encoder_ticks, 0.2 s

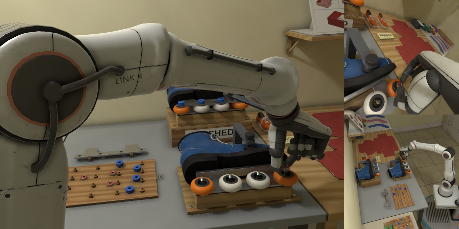R joints 39 7 101 -14 40 -6, 549 -385 103, 0 -1 -100, 74 -67 0, 5, tips 25 48 155, 26 83 158, 9 64 89, -14 61 80, -31 59 73. Torso joints 318. Base. Camera -110 -239 516, 90 20 -38, 19 -98 -5
2497,2131,3195,1893,2506,1985,5,25,48,155,26,83,158,9,64,89,-14,61,80,-31,59,73,318,0,0,2048

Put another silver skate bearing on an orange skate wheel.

2497,2133,3197,1893,2500,1987,0,25,58,150,28,72,153,9,64,89,-15,61,79,-30,59,73,318,0,0,2048
